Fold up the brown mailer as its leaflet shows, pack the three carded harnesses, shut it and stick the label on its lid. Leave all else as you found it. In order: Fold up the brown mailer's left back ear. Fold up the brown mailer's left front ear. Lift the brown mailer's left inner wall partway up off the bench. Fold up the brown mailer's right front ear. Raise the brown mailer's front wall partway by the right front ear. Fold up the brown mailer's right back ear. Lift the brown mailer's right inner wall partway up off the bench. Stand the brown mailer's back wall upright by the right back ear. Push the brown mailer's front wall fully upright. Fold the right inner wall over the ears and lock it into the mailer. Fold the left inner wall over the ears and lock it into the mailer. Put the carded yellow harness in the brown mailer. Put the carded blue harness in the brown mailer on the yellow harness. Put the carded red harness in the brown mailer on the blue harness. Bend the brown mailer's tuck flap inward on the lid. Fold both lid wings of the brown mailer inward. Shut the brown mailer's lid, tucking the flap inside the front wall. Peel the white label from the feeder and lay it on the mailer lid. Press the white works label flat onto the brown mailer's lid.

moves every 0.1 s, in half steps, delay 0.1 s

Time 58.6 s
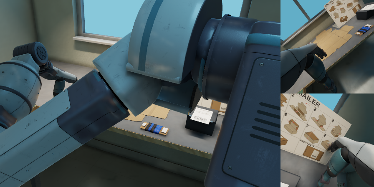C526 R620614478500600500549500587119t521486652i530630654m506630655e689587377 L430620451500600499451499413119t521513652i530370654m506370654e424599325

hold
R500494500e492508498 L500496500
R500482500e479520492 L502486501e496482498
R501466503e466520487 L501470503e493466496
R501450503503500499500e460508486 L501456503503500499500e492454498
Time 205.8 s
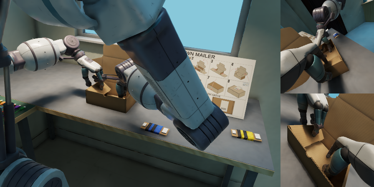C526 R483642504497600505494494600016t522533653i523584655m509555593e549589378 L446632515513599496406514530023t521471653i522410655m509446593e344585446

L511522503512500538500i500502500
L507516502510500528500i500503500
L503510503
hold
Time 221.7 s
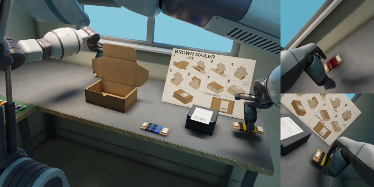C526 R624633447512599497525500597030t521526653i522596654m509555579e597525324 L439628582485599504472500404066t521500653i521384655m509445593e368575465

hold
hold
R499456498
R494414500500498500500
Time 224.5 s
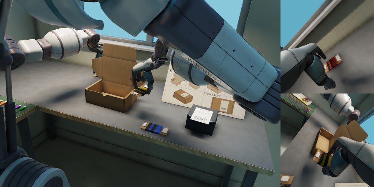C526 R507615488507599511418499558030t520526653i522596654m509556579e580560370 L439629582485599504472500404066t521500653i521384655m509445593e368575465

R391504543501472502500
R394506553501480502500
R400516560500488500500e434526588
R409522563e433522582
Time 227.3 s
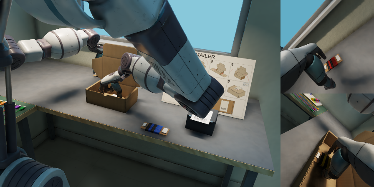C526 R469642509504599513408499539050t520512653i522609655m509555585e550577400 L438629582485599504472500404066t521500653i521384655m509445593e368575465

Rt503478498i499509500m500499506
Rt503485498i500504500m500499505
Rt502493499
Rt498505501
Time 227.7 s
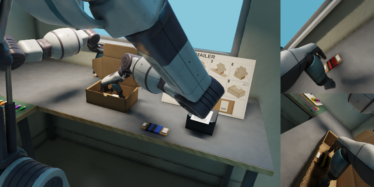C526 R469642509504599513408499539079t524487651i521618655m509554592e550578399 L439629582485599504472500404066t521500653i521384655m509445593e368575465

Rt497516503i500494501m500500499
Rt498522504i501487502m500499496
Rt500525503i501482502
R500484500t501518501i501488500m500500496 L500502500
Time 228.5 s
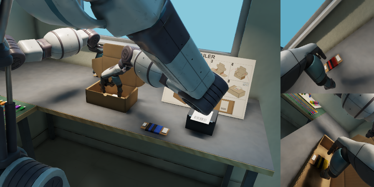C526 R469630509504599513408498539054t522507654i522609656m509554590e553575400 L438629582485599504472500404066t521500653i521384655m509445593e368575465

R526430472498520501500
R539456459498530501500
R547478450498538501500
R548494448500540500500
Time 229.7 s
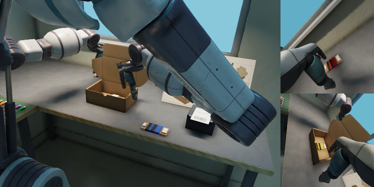C526 R495617482510599507456499590066t521499654i521616655m509555593e569574366 L438629582485599504472500404066t521500653i521384655m509445593e368575465

R550498447499540498500e513496439
R548498448499540498500
R550500447498540499500
R548500448498540499500
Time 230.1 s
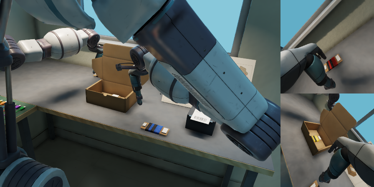C526 R505616471511599503482499598066t521499654i521616655m509555593e572574353 L438629582485599504472500404066t521500653i521384655m509445593e368575465

R548500448498540499500
R548500448499540498500
R548498448499540498500
R550504447498540499500
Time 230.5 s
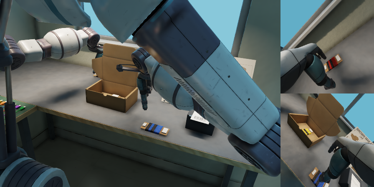C526 R514616461511599499510500599066t521499654i521616655m509555593e573573342 L438629582485599504472500404066t521500653i521384655m509445593e368575465

R548512448498540499500
R542540456498534499500e495500458
R525574471498522499500
R512580484498510499500
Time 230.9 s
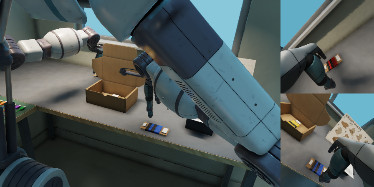C526 R523621451511599496535500594066t521499654i521616655m509555593e572572332 L438629582485599504472500404066t521500653i521384655m509445593e368575465

R503548495
hold
R498500501500500500500
hold
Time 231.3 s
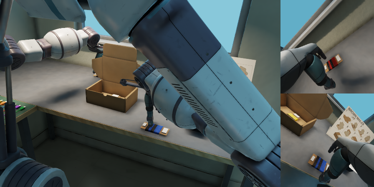C526 R524629450511599495537501593066t521499654i521616655m509555593e570574329 L438629582485599504472500404066t521500653i521384655m509445593e368575465

R500506500i500498500
R502532499500502500500t500504500i500495500
R502560499500504500500t500507500i500491500
R501568498500504500500t500510500i500490500
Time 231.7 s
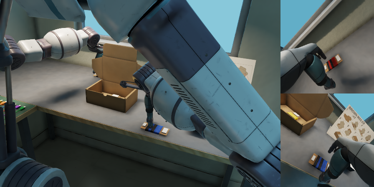C526 R524633450511599495538501592062t521501654i521613655m509555593e569575329 L438629582485599504472500404066t521500653i521384655m509445593e368575465

R500556500t500510500i500489500
R501544502t500510500i500489500
R500538500t500509500i500489500e491506498
R499524498t500509499i501489500e496502501
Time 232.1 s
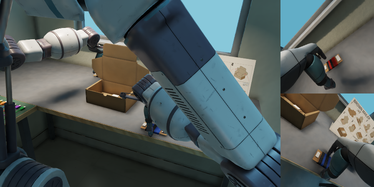C526 R525643451511599495539500592044t521513654i521599654m509555593e565579327 L438629582485599504472500404066t521500653i521384655m509445593e368575465

Rt500510500i501488501
Rt501511500
R501524496t501512500
Rt501512500i501491499
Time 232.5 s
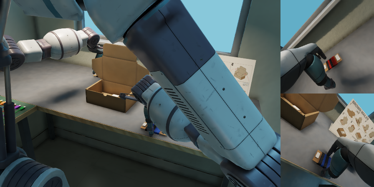C526 R524643451511599497540499592039t520517653i521598656m509555593e565579327 L438629582485599504472500404066t521500653i521384655m509445593e368575465

Ri502489499
Rt502506499i502486498m500500498
Rt503511498i503480497m500499496
Rt503516497i504475495
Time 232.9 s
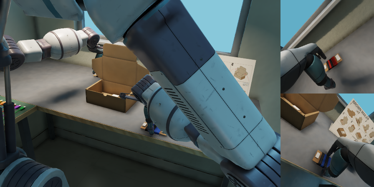C526 R525643451511599496540499592035t520520653i521596655m509555592e565579327 L438629582485599504472500404066t521500653i521384655m509445593e368575465

Rm500500496
Rm500500496
Rm500500496
Rm500500496
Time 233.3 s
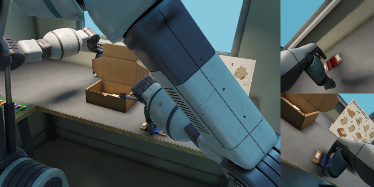C526 R525643451511599496540499592031t520522653i522592654m509554587e565579327 L438629582485599504472500404066t521500653i521384655m509445593e368575465

hold
Rm500500496
hold
R500516494m500500496
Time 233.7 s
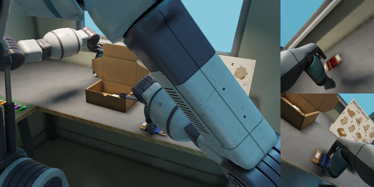C526 R525643451511599496540499592031t520522653i522592654m509554582e565579327 L438629582485599504472500404066t521500653i521384655m509445593e368575465

R500508494
R500500494
R500486494m500502499
R501454496
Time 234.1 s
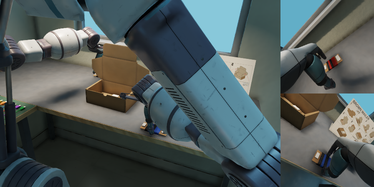C526 R525643450511599495539500592031t521521653i522591654m509554579e565579327 L438629582485599504472500404066t521500653i521384655m509445593e368575465

R502428499
R500442500t501517498
hold
hold
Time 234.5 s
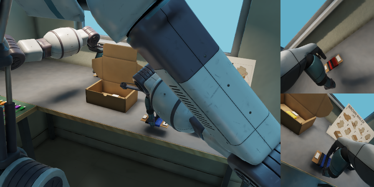C526 R525632450511599495539500592033t521520653i522591654m509556579e568576328 L438628582485599504472500404066t521500653i521384655m509445593e368575465

hold
hold
hold
R500500500
R502500501
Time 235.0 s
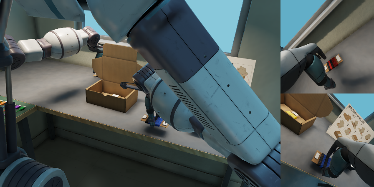C526 R525632450511599495539500592033t521520653i522590654m509556579e568576328 L438628582485599504472500404066t521500653i521384655m509445593e368575465

hold
hold
hold
R485494514500486500500
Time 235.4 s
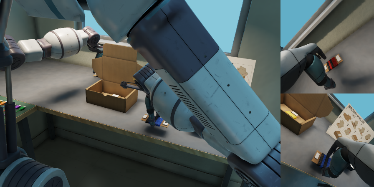C526 R525632450511599495539501592033t521520653i522590654m509556579e568576328 L438629582485599504472500404066t521500653i521384655m509445593e368575465

R472488528500470500500e518486528
R465486540500460500500
R465488540500458500500
R465488538501458502500
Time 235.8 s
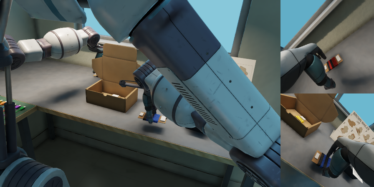C526 R521630455512599497524500597033t521520653i522590654m509556579e571574333 L438628582485599504472500404066t521500653i521384655m509445593e368575465

R465484538502458501500
R465484538502460501500
R465486538501460502500
R465486538501458502500
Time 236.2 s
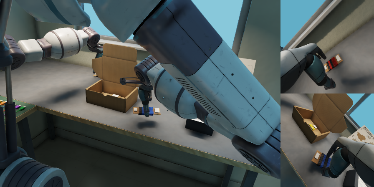C526 R514627463513599501496500600033t521520653i522590654m509556579e574572340 L439629582485599504472500404066t521500653i521384655m509445593e368575465

R467486540501458502500
R467486540501458502500
R465486538501460502500
R465484538501460502500t501519497i502482497
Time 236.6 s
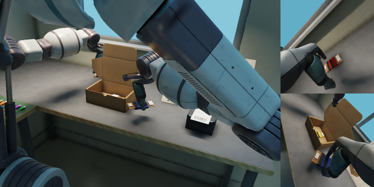C526 R507624471512599505468500595033t521520653i522590654m509556579e576569350 L438629582485599504472500404066t521500653i521384655m509445593e368575465

R465484540501460502500
R467486540501458502500
R467486540501458502500
R467486540501460502500
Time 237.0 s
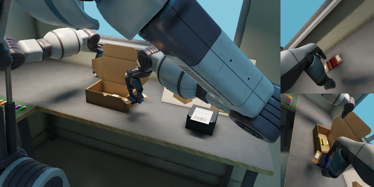C526 R500621479510599508443499582033t521520653i522590655m509556579e577566361 L438629582485599504472500404066t521500653i521384655m509445593e368575465

R467484540501460502500
R465486540501460502500
R463486541500460500500
R457488547500460500500
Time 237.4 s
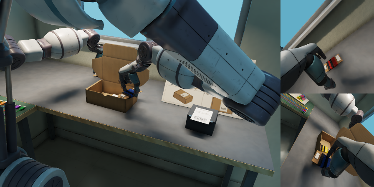C526 R494618487507599511422498563033t521520653i522590655m509556579e576564374 L438629582485599504472500404066t521500653i521384655m509445593e368575465

R448490553500462500500
R432500562501470502500
R420512567501482502500
R421530562500492500500
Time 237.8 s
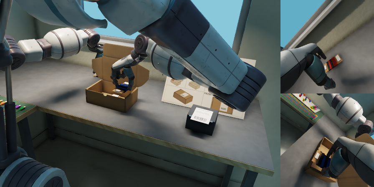C526 R483616498504599513409498541033t521520653i522590655m509556579e570564390 L439629582485599504472500404066t521500653i521384655m509445593e368575465

R433546553
R461566531
R487578514e472524505
R502570501
